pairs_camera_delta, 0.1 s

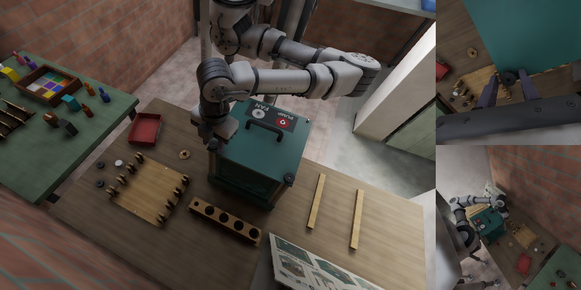R -12 -2 593, -3 54 84, 82 49 -29, 38. Base. Camera 748, 3 -54 -84

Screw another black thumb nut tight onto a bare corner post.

position x=+0 y=-13 z=-20 rotation rx=+0.1 ry=-2.4 rz=-3.7 | base forward=+0 left=+0 turn_left=+0.0
